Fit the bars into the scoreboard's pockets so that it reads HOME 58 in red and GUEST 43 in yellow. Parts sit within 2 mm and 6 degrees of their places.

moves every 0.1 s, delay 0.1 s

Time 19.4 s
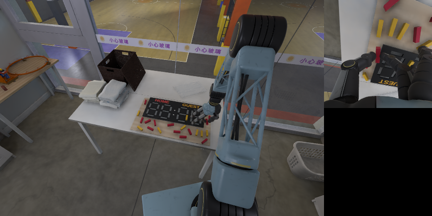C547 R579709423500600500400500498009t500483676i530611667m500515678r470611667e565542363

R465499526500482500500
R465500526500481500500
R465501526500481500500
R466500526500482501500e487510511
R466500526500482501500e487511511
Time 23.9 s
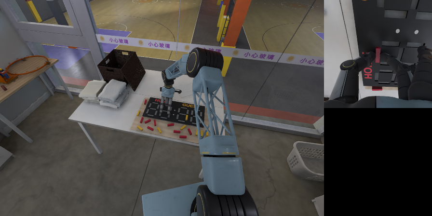C547 R511718474500600500476500403011t500481676i530610668m500516679r470610668e541578388

hold
Rt500496500m500503500
R500496500t500496500i500504497m500503500r500504497
R499490500t500497500i500509494r500509494
R493484497t500501500i500511492m500500499r500511492
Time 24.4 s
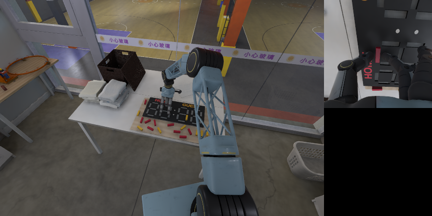C547 R511718474500600500476500403022t500476676i530611667m500521678r470611667e541578388

R482480493i500509493m500498500r500509493
R469482488t500497500i500505496m500503500r500505496e481484492
R456488484500499500500t500493500i500504496m500507500r500504496e473487493
R449495481t500490500m500511500e470492494
R447498480499499500500t500489500m500512500e470495494
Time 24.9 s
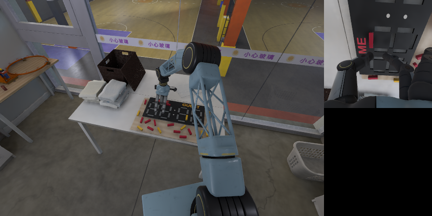C547 R498709470500600501477501403027t500473676i530623659m500524678r470623659e534570385

R447500480t500488500m500512500
R447500480500499500500m500508500
R448501480
R448502480500499500500
R453506482
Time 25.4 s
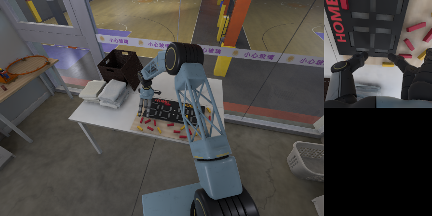C547 R470709459500600500478500402055t500460676i530625657m500538678r470625657e517569381

R462508485500499501500
R475508490500499501500
R488507496
R495505499
R499503500
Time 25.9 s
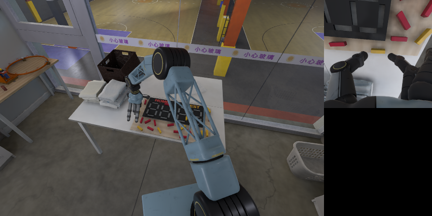C547 R452713452500600500479500402057t500459676i530625657m500539678r470625657e507572380

hold
R501501499
hold
hold
hold
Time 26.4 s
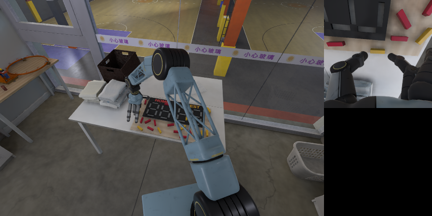C547 R452714452500600500479500402057t500459676i530625657m500539678r470625657e507573380

R500505500
R501510500500499500500
R501513500
R501512500
R500510499
R500507499
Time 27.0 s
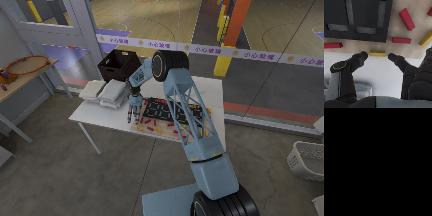C547 R452719452500600500480500402057t500459676i530625657m500539678r470625657e506576382

R501503500
R501501500
Rt500502500m500498500
R500500500t500506500m500495500
Rm500495500
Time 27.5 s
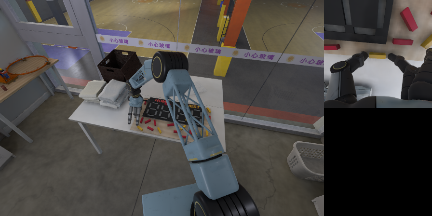C547 R452721452500600500480500402055t500459676i530625657m500538678r470625657e506577382

R500500500t500506500m500495500
Rt500506500m500495500
R500500500t500502499m500498499
Rt500503499i500496504m500495499r500496504
Ri500494505r500494505
Rt500504499i500493506m500494499r500493506
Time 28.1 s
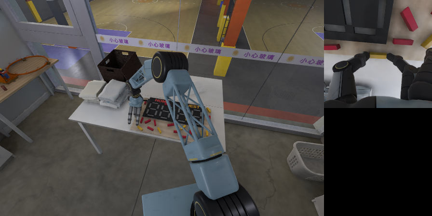C547 R452721452500600500480500402046t500464676i530624657m500534678r470624657e506577382

Ri500494505r500494505
Ri500493505r500493505
R500499500
R500492500
R502483500i500497502r500497502
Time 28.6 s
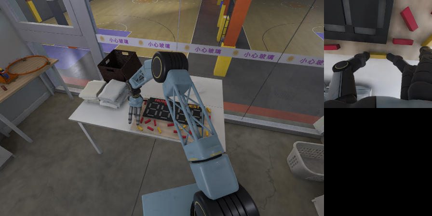C547 R452721452500600500480500402046t500465676i530613666m500534678r470613666e506577382

R513476501
R525474502
R538479504500501500500e522478495
R547487505
R552495505499501500500
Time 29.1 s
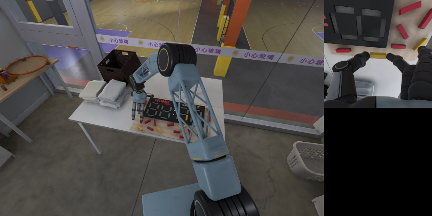C547 R462710453500600501480501402046t500465676i530611668m500534678r470611668e513567379

R554498505
R553500505
R552500505500501500500
R553500505
R553500505
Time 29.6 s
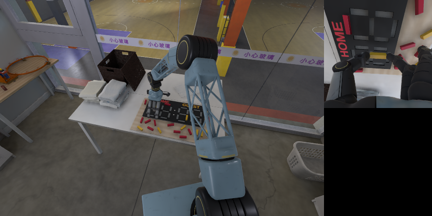C547 R491709456499600500478500402046t500465676i530611668m500534678r470611668e531562380

R552499505500501499500e527496499
R553500505e526497499
R552502505e528499499
R551504505500501500500e528502500
R543507504e523505501
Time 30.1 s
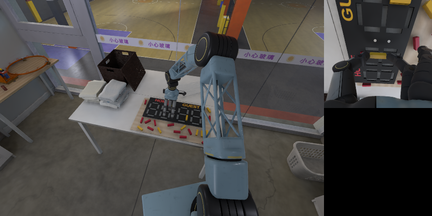C547 R520709458500600500477500403046t500465676i530611668m500534678r470611668e547560379

R532509503e517506502
R519509502
R508507501
R502505500
hold
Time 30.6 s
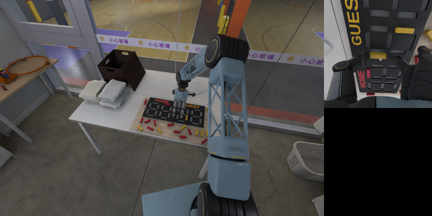C547 R534713460500600500476500403046t500465676i530611668m500534678r470611668e555563380

hold
R500500500
hold
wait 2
R500504500
R500508500
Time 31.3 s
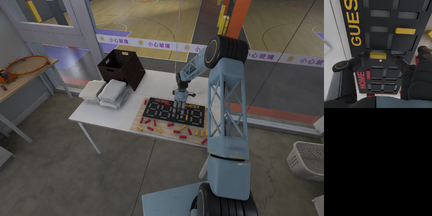C547 R535714460500600500476500403046t500465676i530611668m500534678r470611668e555563380

R500509500
R501507499
R501506499
R500504500
R499502500
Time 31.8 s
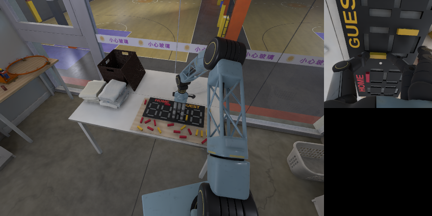C547 R535718460500600500476500403046t500465676i530611668m500534678r470611668e555566382

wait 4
Rt500502500m500497500
Rt500501500m500499500
Rt500499500m500501500
hold
Rt500499500m500501500
Rt500498500m500502500
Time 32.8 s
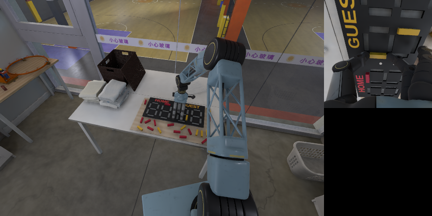C547 R534718460500600500476500403048t500464676i530611668m500535678r470611668e555566382

Rt500497500m500503500
Rm500504500
hold
hold
R500497500t500498500m500504500
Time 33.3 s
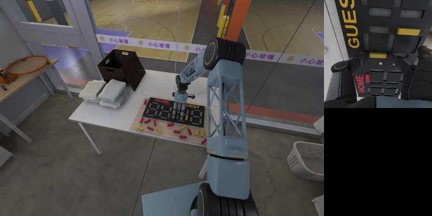C547 R534718460500600500476500403054t500461676i530611668m500538678r470611668e555566382

R500491500
R500484494i500506496m500501500r500506496
R498480484i500510493m500499500r500510493
R496482473500498500500t500504500i500513490m500496500r500513490
R494489462t500508500m500493500
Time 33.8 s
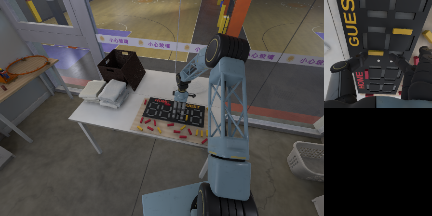C547 R534713456500600500476500403058t500460676i530616664m500541678r470616664e555560379

R493496455499497500500t500511500m500490500
R492498453499497500500t500512500i500502498m500489500r500502498
R492499454499497500500t500512500m500489500
R493500454499497500500t500506500m500489500e491479485
R493501454499497500500t500505500m500495500
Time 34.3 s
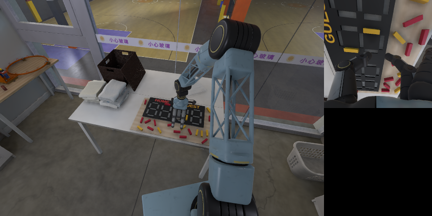C547 R530710433500600501481501402032t500472676i530624657m500528678r470624657e553547369

R492502454499497500500t500502500m500499500
R493504458t500505499i500497503m500496499r500497503
R495507466500498500500t500501500i500500499m500498500r500500499
R497508477t500503499i500499501m500496499r500499501
R498507488t500499500i500501499m500499500r500501499
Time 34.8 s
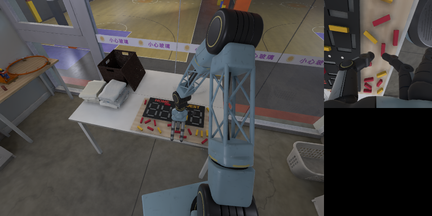C547 R527712411500600501486501401019t500478676i530624658m500521678r470624658e547539363

R500504496i500504496r500504496
R500503499t500499500i500503497r500503497
Ri500503497m500501500r500503497
hold
Ri500504496r500504496
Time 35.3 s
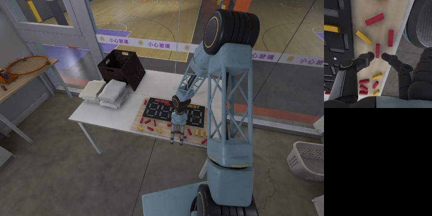C547 R526714407500600500486500401019t500478676i530622659m500520678r470622659e546540364

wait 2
R500505500
R500510500
R500513501
R501512500
R501509500
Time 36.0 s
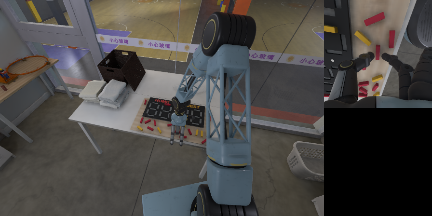C547 R526718407500600500487500401020t500478676i530622659m500521678r470622659e545542366

R500507500
hold
hold
hold
R500500500t500503500i500503497m500497500r500503497
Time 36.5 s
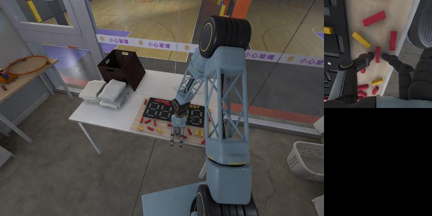C547 R527721407500600500486500401020t500478676i530622659m500521678r470622659e545545368

R500501500t500505500m500496500
Rm500496500
Rt500505500i500503497m500496500r500503497
Rt500505500m500496500
Rt500499500m500500501
Rt500502499i500502498m500496498r500502498
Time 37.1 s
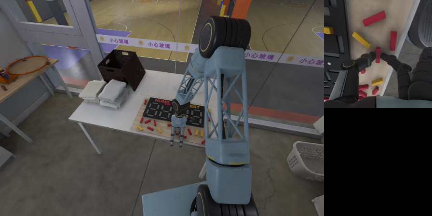C547 R527721407500600500486500401010t500483676i530621661m500516678r470621661e545545368

Ri500499500r500499500
Rt500504499i500499501m500495498r500499501
Ri500499501r500499501
hold
hold
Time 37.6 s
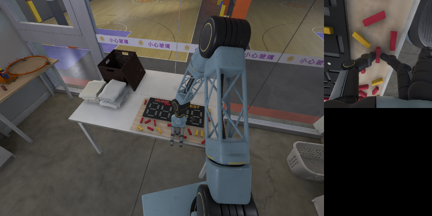C547 R527721407500600500486500401009t500483676i530618663m500516678r470618663e545545368

R500492500
R499484501i500499501r500499501
R494477508499501500500
R488477516499502500500e501491491
R481483527500503500500e494499498
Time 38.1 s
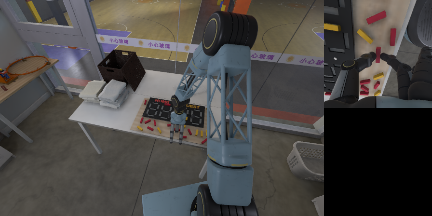C547 R525714410500600500485500401009t500483676i530617664m500516678r470617664e546541365

R475491532500503500500e490508507
R474497536500503500500e488513512
R475500536500503500500e487516514
R474501535500503500500e486518515
R475503535500503500500e486518514
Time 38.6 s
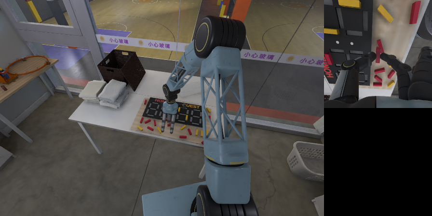C547 R512710428500600499480499402009t500483676i530617664m500516678r470617664e541545368

R478505529501503501500
R484507522
R491507513501501500500
R496506505
hold
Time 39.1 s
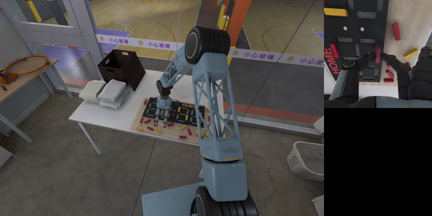C547 R503713440500600499476499403009t500483676i530617664m500516678r470617664e536554375

R501501500
hold
R500500500
hold
hold
hold
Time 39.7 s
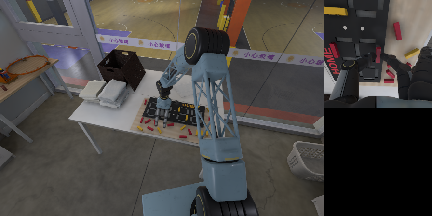C547 R503714440500600500476500403009t500483676i530617664m500516678r470617664e535554375

R500504500
R500508501
R500510501
R500508500
R500506499
R500503500
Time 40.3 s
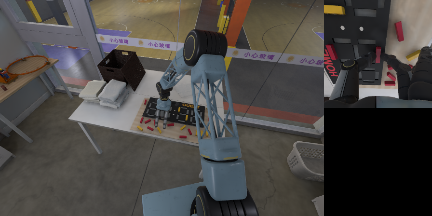C547 R503717440500600500476500403009t500483676i530617664m500516678r470617664e535557377

R500501500
hold
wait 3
Rt500502499m500498499
Rt500501500m500499500
Rt500499500m500501500
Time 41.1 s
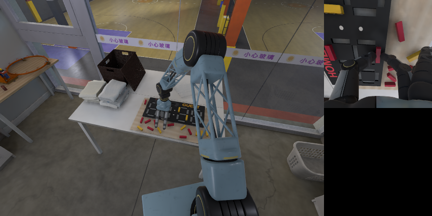C547 R503718440500600500476500403009t500483676i530617664m500516678r470617664e534558377

hold
Rt500498500m500501500
Rt500498500m500501500
Rt500497500i500503497r500503497
Ri500505495m500501500r500505495
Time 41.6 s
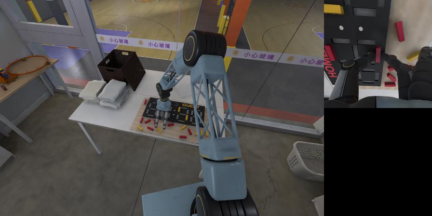C547 R503718440500600500476500403012t500482676i530617664m500517678r470617664e534558377

Ri500507494r500506494
Rr500506495
R500497500t500498500i500503497m500502500
R500491500i500501499
R494485496500502500500
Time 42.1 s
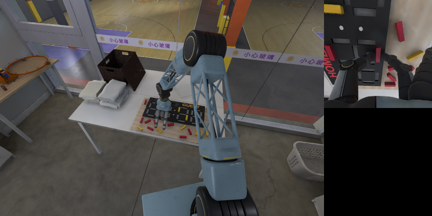C547 R503718440500600500476500403016t500479676i530624658m500518678r470624657e534557377

R484481490500505500500
R471484484500508500500
R459489478500512500500
R453496473500514500500
R450498472500514500500e458493485
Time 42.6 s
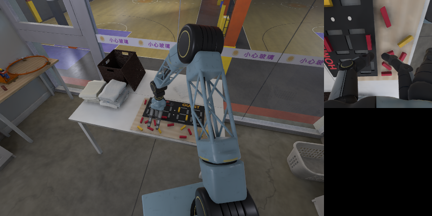C547 R491710434500600500464500407019t500478676i530625657m500520678r470624657e526550371

R452500472499515500500e458496485
R452502473499515500500
R457504475500513500500
R464507479500510500500
R476508486500506500500
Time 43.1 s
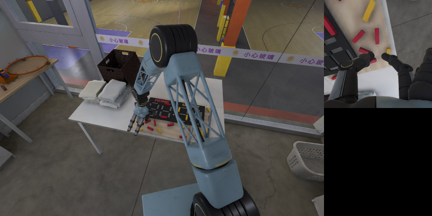C547 R465711419500600500440500420019t500478676i530625657m500520678r470624657e505548363

R488507493500503500500
R497504498
R500502500
R500501500
hold
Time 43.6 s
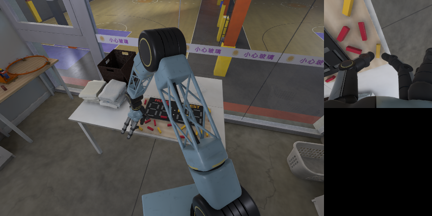C547 R459714415500600500435500424019t500478676i530625657m500520678r470624657e499550362

hold
hold
R500505500
R500510500
R500513500
R500513500
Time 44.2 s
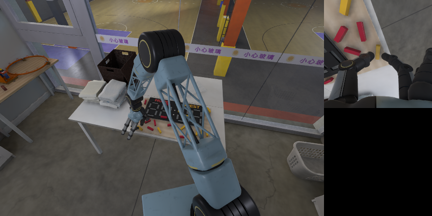C547 R459717415500600500436500424019t500478676i530625657m500520678r470624657e498551363

R500511499
R500507500
R500502500
hold
R500500500t500503500m500498500
Rt500506500m500495500
R500501500
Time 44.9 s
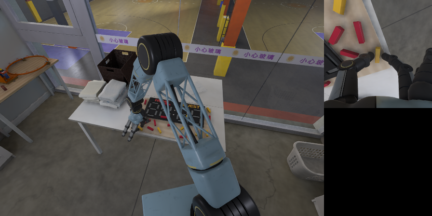C547 R459721415500600500436500424018t500478676i530625657m500520678r470624657e497555365

Rt500506500m500495500
Rt500501500m500495500
Rt500503498i500498501m500496498r500499501
Ri500494505m500495497r500495504
Rt500504498i500493506m500496498r500494505
Ri500494505r500494505
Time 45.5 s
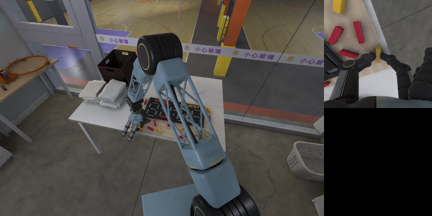C547 R459721415500600500436500424010t500482676i530622659m500515678r470623658e497555365

Rt500503499i500493506r500493505
hold
R500498500i500495503r500495504
R500492500i500500499r500496503
R502484501500501500500i500501499
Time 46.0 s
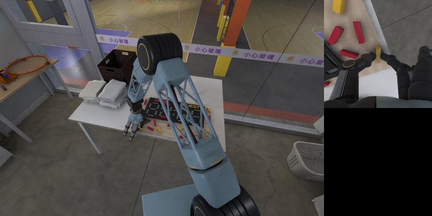C547 R459721415500600500436500423010t500483676i530613667m500516678r470614666e497555365

R511476505500504500500i500499501r500498501
R522473509500508500500
R534479514499511501500
R543488518499514500500e523491503
R547495521499515500500e519496505
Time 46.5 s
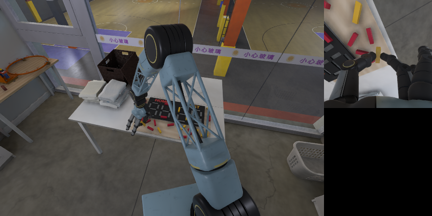C547 R467710419500600500428500431010t500483676i530611668m500516678r470611668e505547363

R545498520500515500500e520499506
R547500521500516500500
R547500520500516500500
R547500520500516499500
R547500520500516499500
